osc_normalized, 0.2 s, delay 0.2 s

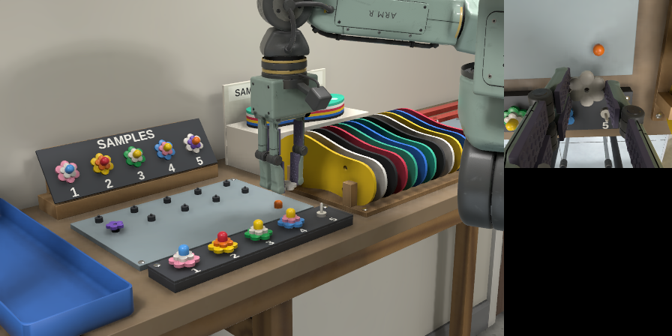R 609 -19 62, 2 0 -100, -1 -100 0, 33. Base. Camera -98 581 357, 76 -58 -29, -61 -79 -3

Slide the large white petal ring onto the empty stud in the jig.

[-0.039, -0.022, -0.002, 0.000, 0.002, 0.011, 0.57, 0.000, 0.000, 0.000]
